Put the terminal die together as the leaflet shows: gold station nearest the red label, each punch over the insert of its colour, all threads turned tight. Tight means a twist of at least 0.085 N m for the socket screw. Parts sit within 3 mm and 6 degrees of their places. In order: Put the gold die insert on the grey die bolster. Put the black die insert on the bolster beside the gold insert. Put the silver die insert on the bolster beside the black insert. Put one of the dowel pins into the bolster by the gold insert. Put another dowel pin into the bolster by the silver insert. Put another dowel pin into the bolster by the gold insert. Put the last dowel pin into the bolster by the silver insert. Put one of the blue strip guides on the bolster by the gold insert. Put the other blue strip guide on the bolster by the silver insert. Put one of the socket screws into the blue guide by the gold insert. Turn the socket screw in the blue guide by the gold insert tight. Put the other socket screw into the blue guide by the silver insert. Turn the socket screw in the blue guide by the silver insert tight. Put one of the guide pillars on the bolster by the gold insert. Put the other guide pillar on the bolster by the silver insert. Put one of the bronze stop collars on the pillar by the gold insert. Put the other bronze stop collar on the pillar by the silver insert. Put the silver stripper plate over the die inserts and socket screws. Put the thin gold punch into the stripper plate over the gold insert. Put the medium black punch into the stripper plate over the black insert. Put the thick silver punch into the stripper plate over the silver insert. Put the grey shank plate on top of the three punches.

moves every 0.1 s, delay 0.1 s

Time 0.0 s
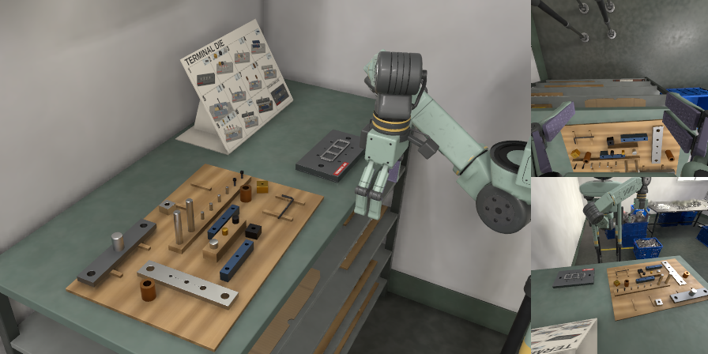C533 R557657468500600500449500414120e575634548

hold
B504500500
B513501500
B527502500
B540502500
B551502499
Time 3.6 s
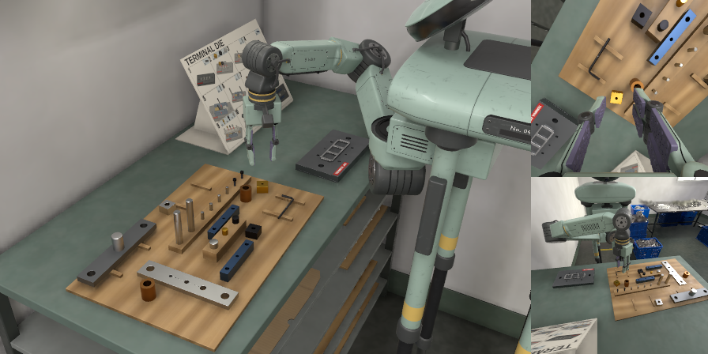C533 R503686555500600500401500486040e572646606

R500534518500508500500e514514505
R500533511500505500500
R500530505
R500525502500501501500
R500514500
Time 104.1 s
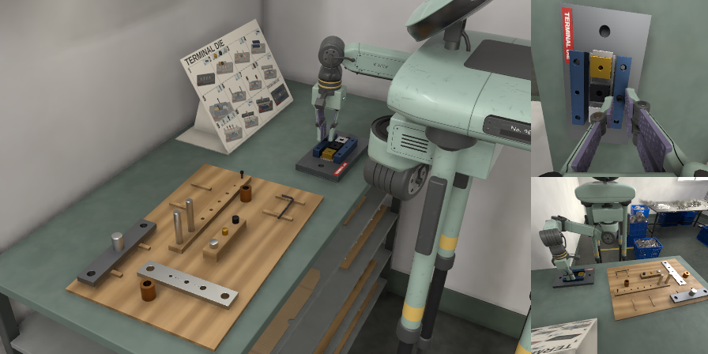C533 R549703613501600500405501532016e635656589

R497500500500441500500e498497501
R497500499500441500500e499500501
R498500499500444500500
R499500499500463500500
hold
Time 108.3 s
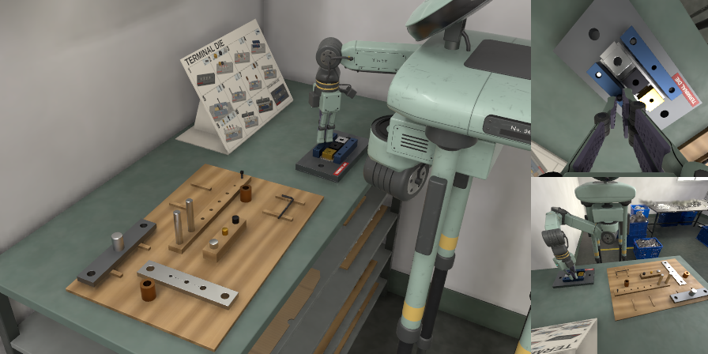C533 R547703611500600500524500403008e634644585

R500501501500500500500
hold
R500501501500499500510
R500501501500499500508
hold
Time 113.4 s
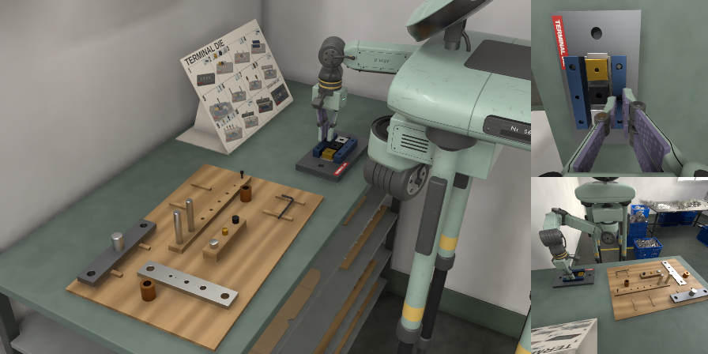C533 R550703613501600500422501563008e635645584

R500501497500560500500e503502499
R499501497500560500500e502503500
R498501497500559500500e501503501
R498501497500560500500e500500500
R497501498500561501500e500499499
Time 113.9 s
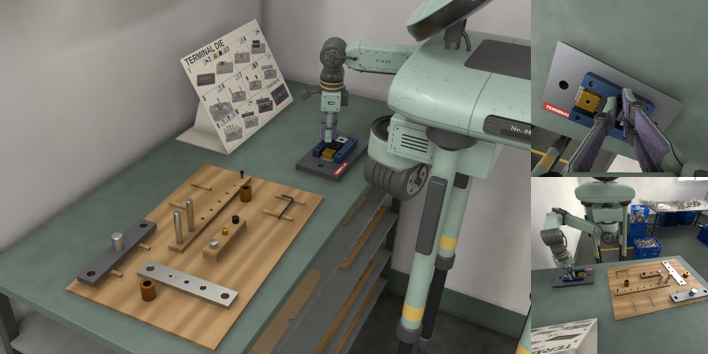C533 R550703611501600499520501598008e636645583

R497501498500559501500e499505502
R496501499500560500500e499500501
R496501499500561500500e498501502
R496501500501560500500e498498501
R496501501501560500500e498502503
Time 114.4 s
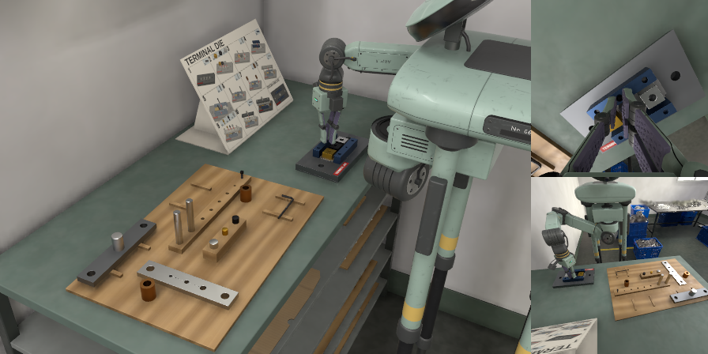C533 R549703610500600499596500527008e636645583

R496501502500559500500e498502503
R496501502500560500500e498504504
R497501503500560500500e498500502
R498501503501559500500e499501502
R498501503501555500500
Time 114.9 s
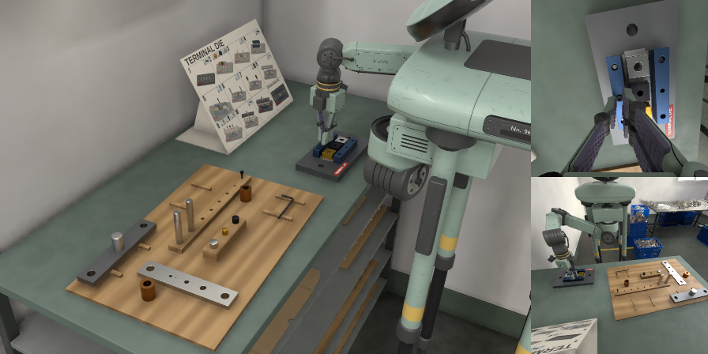C533 R547703610500600500568500427008e634645585

R499501503500537500500
hold
hold
hold
R500501500500500500510
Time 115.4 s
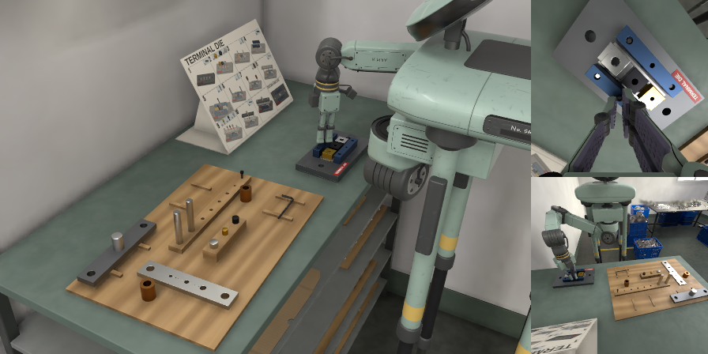C533 R547703611500600500521500402008e633642584

R500501500500500500508
hold
hold
hold
hold
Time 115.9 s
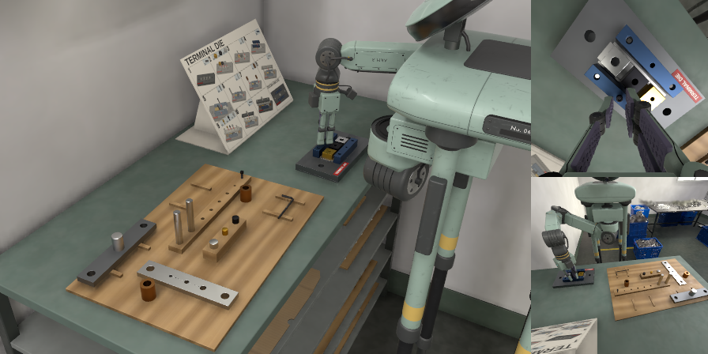C533 R547703611500600500521500402018e633642584

R500499500501486500500
R501499499500463500500e503517506
R502500498500446500500
R502500498500442500500
R502500498500440500500
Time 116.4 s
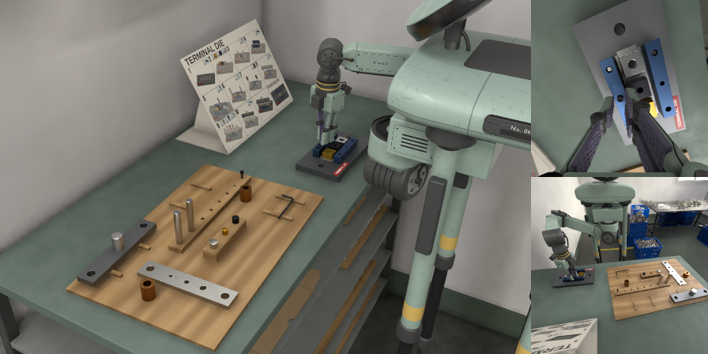C533 R548703610500600500570501428016e635648586

R502500498500441500500e501526508
R503501499500440500500e501513503
R503500500500440500500e502505500
R503500501500439500500e502496497
R503500502500440500500e501500499
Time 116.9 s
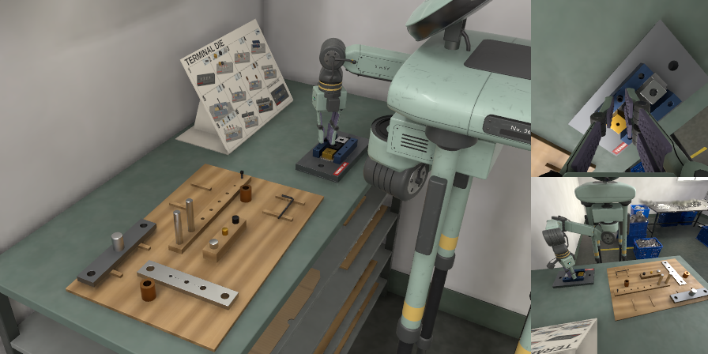C533 R549703610499600500596501529016e636657588

R503500502500441500500e501497498
R502500502500440500500e500500500
R501500503500439500500e500499500
R500500503500441500500e499500501
R500500503500441500500e499498500
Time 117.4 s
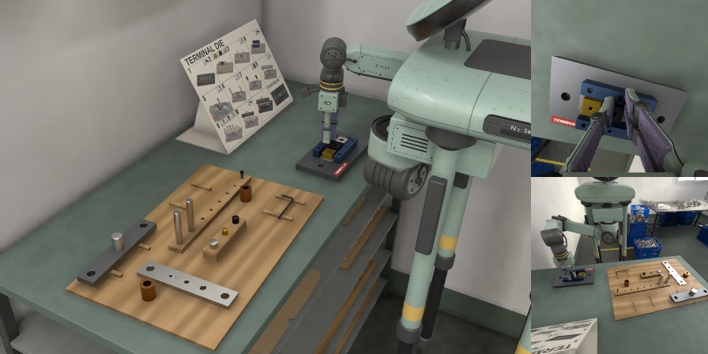C533 R550703611500600499529501596016e636656588

R500500503500440500500e499498500
R499500503500440500500e499502502
R498500502500440500500e499498501
R497500502500440500500
R497500502500441500500e498497501
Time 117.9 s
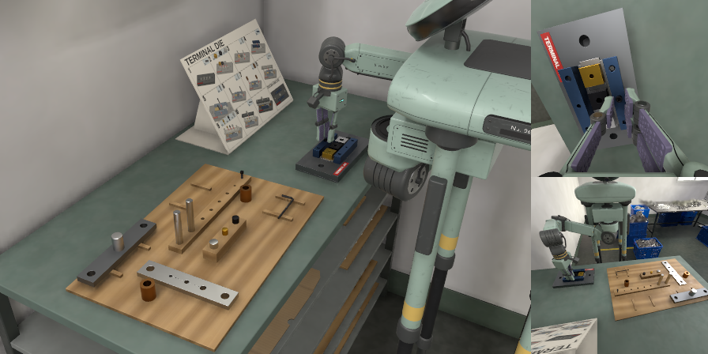C533 R550703612501600500421501562016e635656588

R497500501500441500500e499499501
R498500500500441500500e499497500
R497500499500439500500e498501502
R497500499500439500500
R498500499500453500500
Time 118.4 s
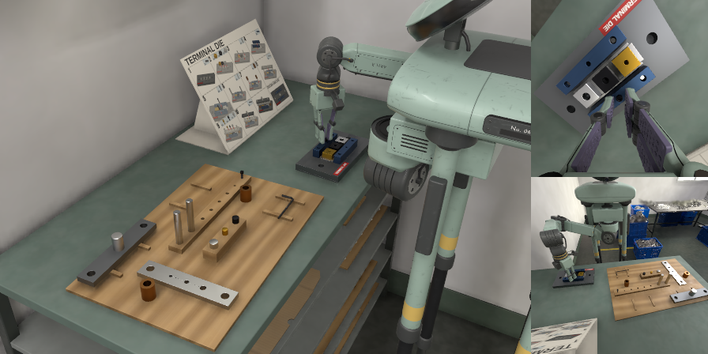C533 R548703613501600500409501459016e634656589

R499500499500477500500
hold
hold
hold
R500501500500500500484
hold
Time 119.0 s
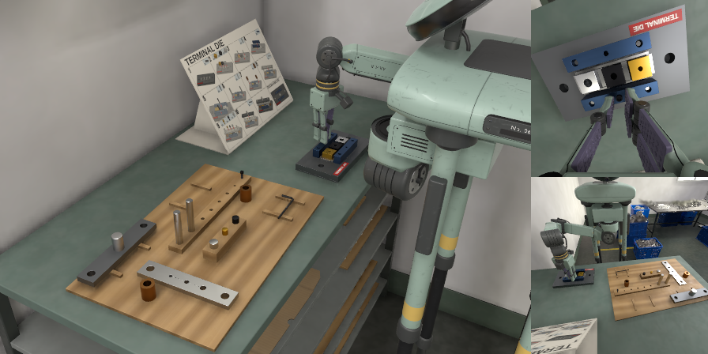C533 R548703612500600501426501432016e633660591

hold
hold
R500500500
hold
R500500500500513500500
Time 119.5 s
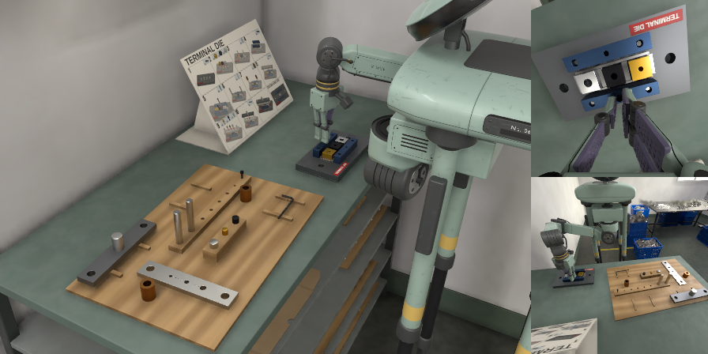C533 R548703612500600501426501432008e633660591

R501500501500534500500e502486495
R502500501500550500500
R503500501500556500500
R503500500500557500500
R503500499500557500500e502477489
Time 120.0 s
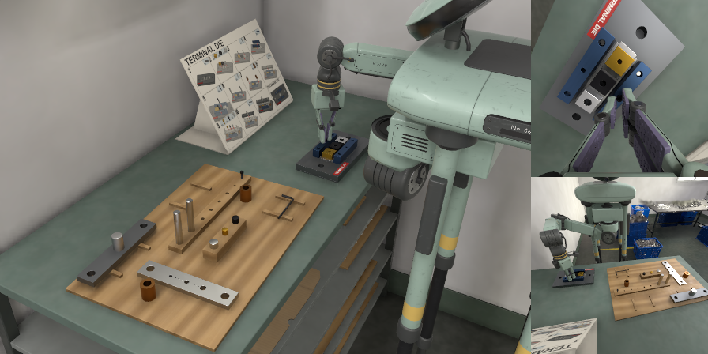C533 R549703613501600500400501499008e634653588

R502500499500555500500
R502500498500557500500e501490494
R501500498500556500500e501496497
R501500498500557500500e502497497
R500500497500556500500e501499499
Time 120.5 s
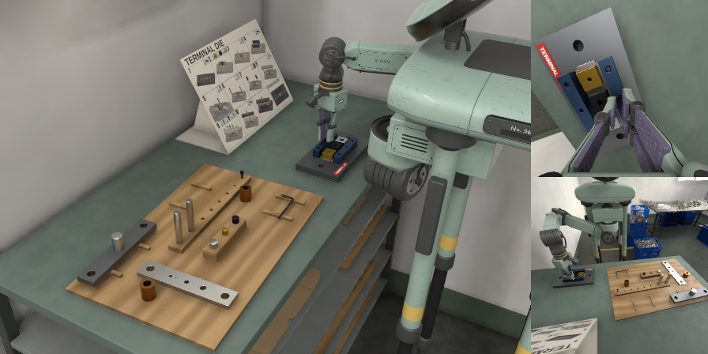C533 R550703612501600500447501585008e635646584

R500500497500556500500e501501499
R499500497500556500500e502501499
R498500497500556500500e501500500
R498500498500556500500e500501501
R497500498500557500500e500499500
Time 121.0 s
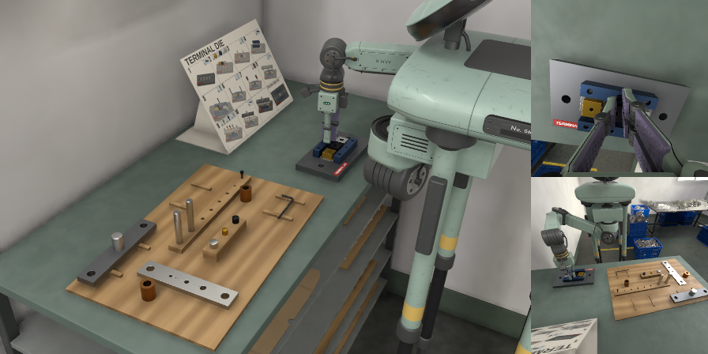C533 R550703611500600499545500589008e636645583

R497500499500555500500e500500500
R496500499500556500500e500507504
R496500500501556500500e499502502
R496500500501556500500e499501502
R496500501501556501500e499498500
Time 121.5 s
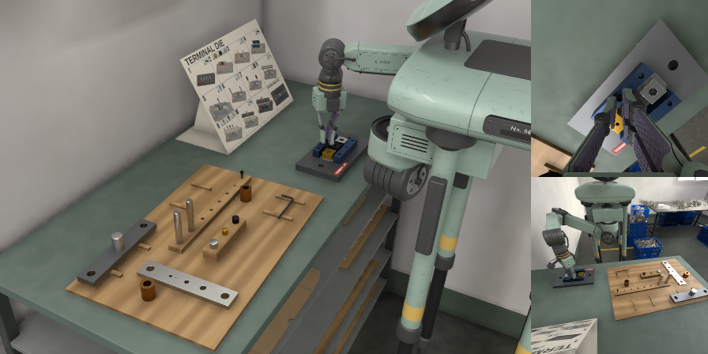C533 R549703610500600499600500508008e635645584

R497500502500556501500e500503502
R497500502500544500500e499505504
R499501502500523500500
hold
hold
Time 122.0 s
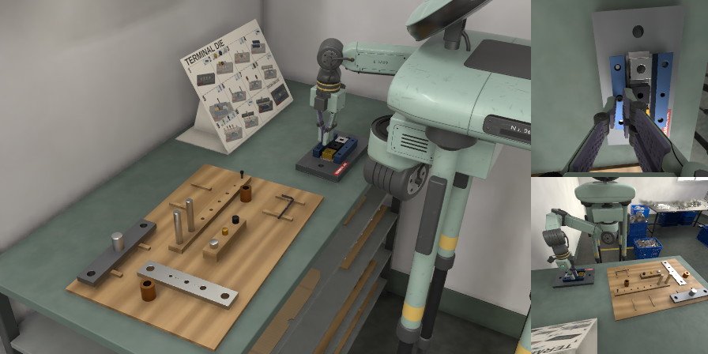C533 R548703610500600500581500442009e635646585

R499501501500500500510
R499501501500500500509
R500500500
hold
R500497500
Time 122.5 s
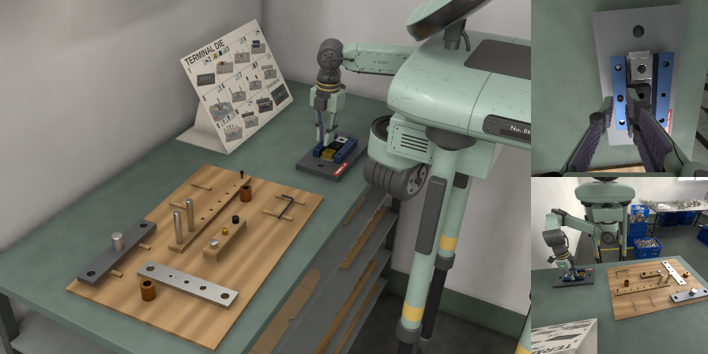C533 R548703610499600500581500441018e635646585

R498486499500498500500
R494474496500495500500
R483473488500485500500
R471480479500475500500
R464491474500469500500
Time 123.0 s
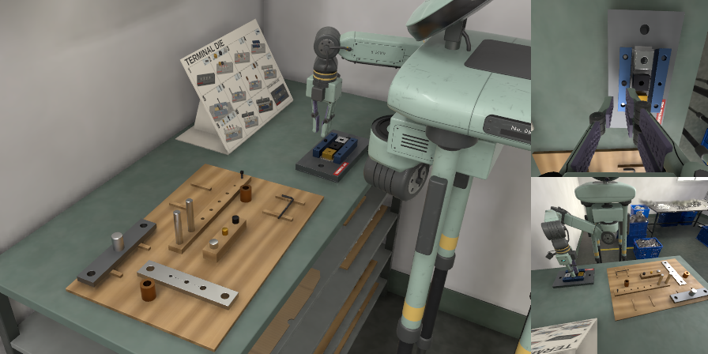C533 R543694607499600500589501454018e632643586

R463498473500467500500
R462501473500466500500
R463501474500467500500
R462501473500467500500
R462501473500468500500e458507520
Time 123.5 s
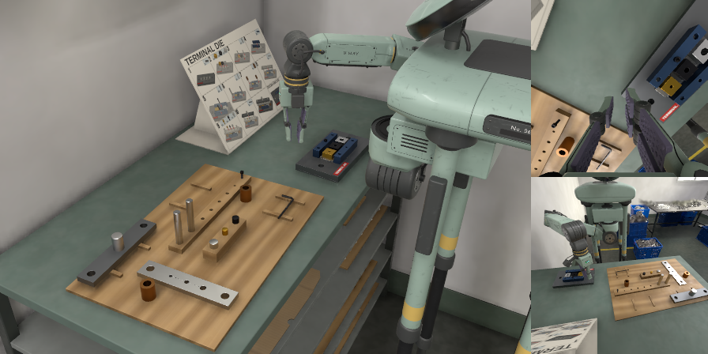C533 R523693593500600500599500513018e614643597

R463501474500468500500
R463501474499467501500
R463501473499467501500
R463502473500467501500
R464506475500469500500
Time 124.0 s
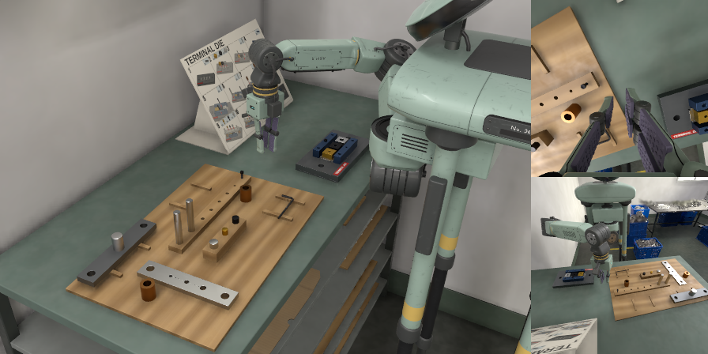C533 R503693578500600500574500567018e590646605

R468512477500472500500
R478520484500480501500
R489523492500490501500
R497516498
hold
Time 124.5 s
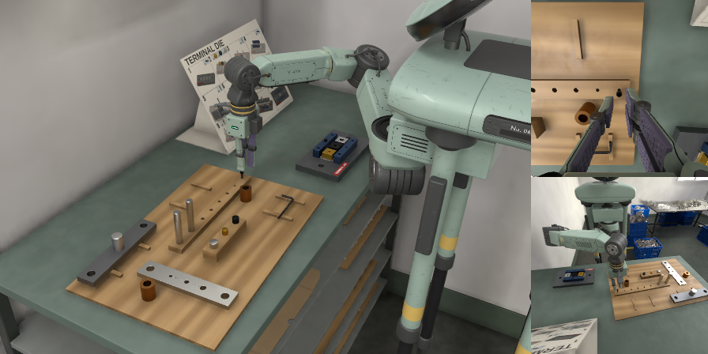C533 R491702570500600500545500589018e572650608

hold
hold
hold
R500507500
R500513500
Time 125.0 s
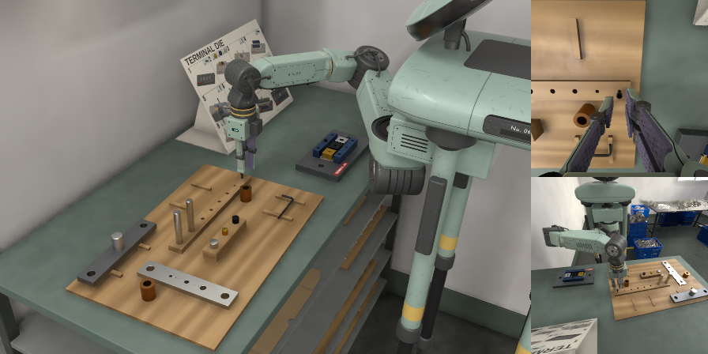C533 R491702570500600500545500589018e572651608

R500511500
hold
hold
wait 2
R500500500500500500482
hold
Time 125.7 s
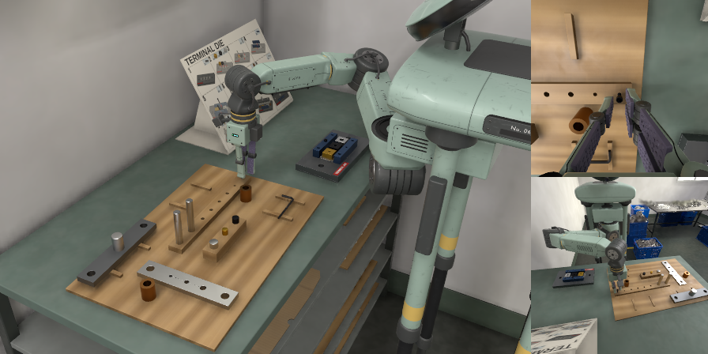C533 R491706570500600500545500589018e573653608

hold
hold
hold
hold
R500498500
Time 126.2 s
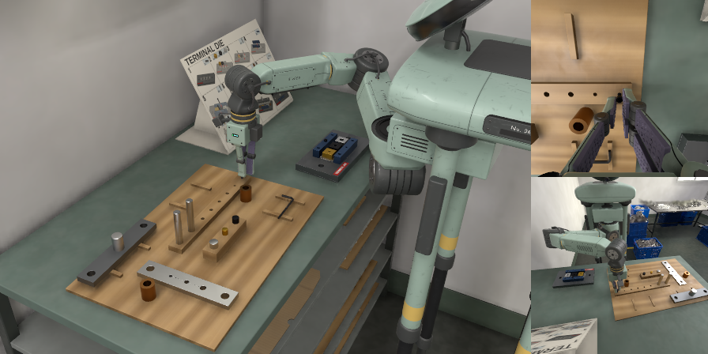C533 R491706570500600500545500589009e573653608

R500485500
R502472501500498500500
R512468506500485500500
R524472512500471500500
R535482517500459500500e537502500
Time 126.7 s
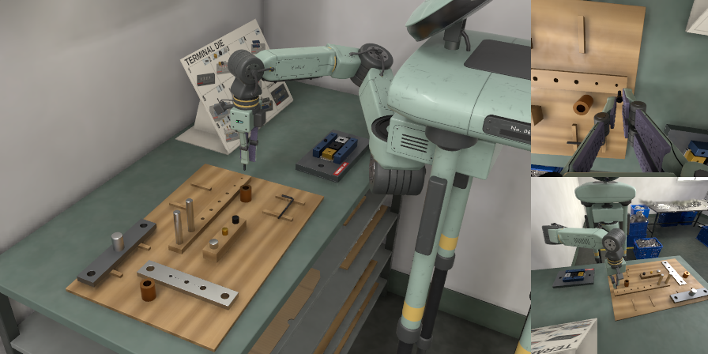C533 R494695572500600500532500595009e575650608

R540491520500453499500e546496496
R542495520500450499500e550496493
R542495520500450499500e549500491
R543496521500448499500e550498487
R542496521500449499500e550496483
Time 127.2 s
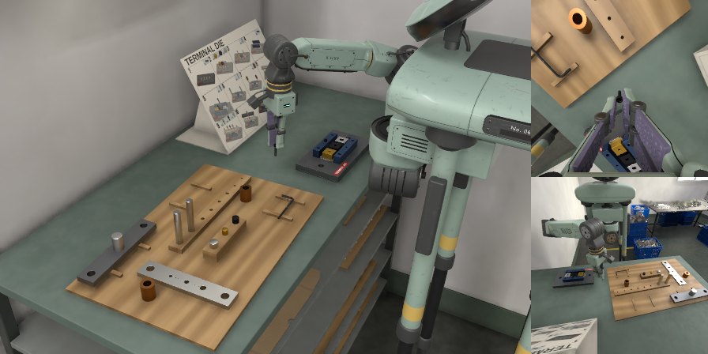C533 R516690582500600500449500586009e598650605

R542495520500449500500e549495479
R543495520500448500500e546499478
R542495520500449499500e542501478
R542496521500449499500e539504477
R541495520500450499500e537503475
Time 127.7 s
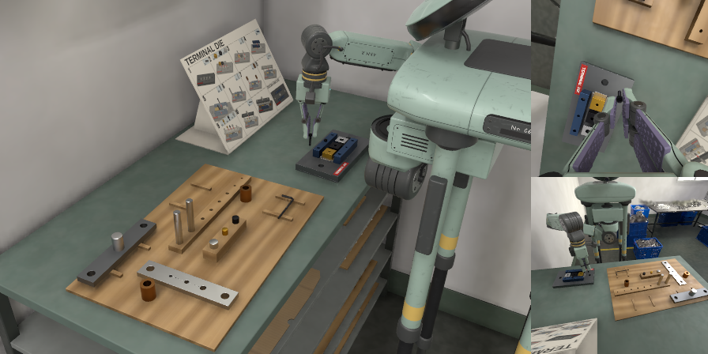C533 R538688592500600500401500511009e624649595

R541495520501450499500e533506476
R540496520501451500500e532498471
R539499519500452500500e529500472
R528508513500466499500e520502480
R515518508500480499500e514502486
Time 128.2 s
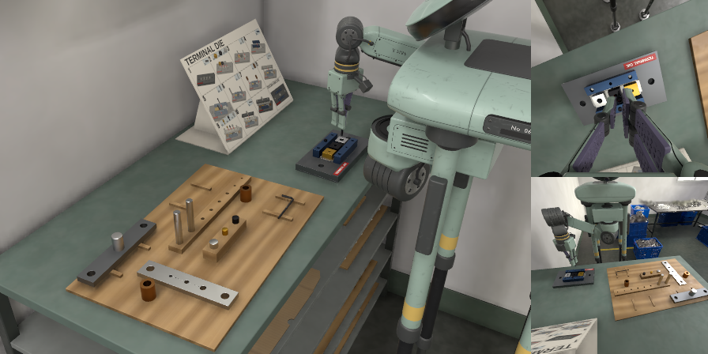C533 R559686602499600500427499432009e641651580

R506522503501491499500e507501492
R502521501
R500513500
hold
hold
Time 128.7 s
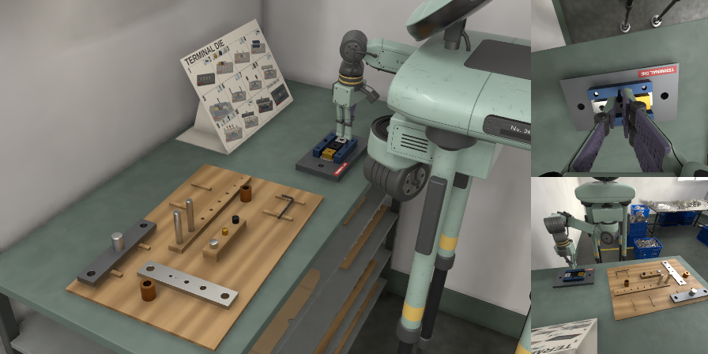C533 R562696604500600500436500423009e646654577

R500500500
hold
R500503500499500500500
R499505500
R499508500
R500510500
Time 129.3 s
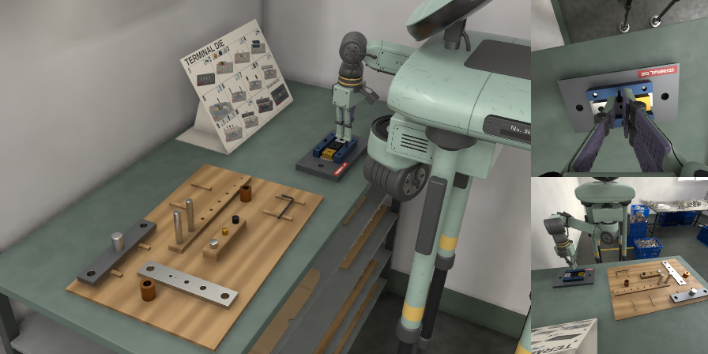C533 R561697604500600500436500423009e645654577

R500514500
R500516500
R500512500
hold
hold
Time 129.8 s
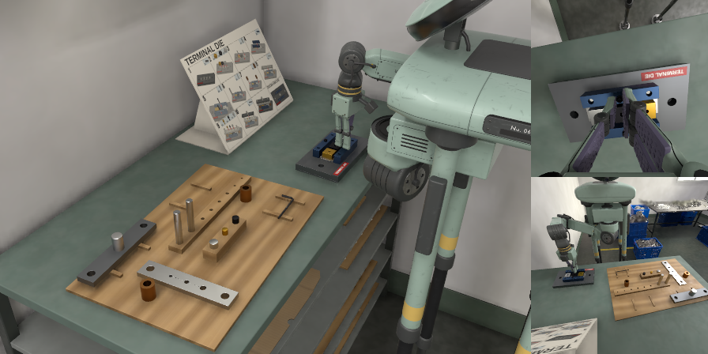C533 R561703604500600500436500423009e646658577

R501500501500523500500e500488495
R502500502500546500500
R503500501500557500500
R503500501500558500500e501474486
R503500500500556500500
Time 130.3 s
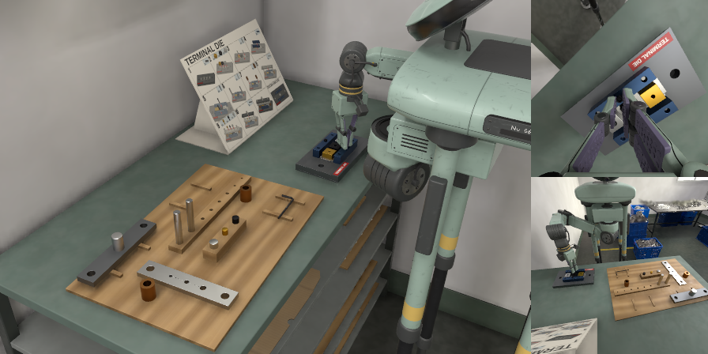C533 R562703604500600499403500476009e647652574

R503500499500557500500e501488491
R502500499500558500500e502497495
R502500498500556500500e503503498
R502500498500557500500e503509501
R501500497500557500500e503512503
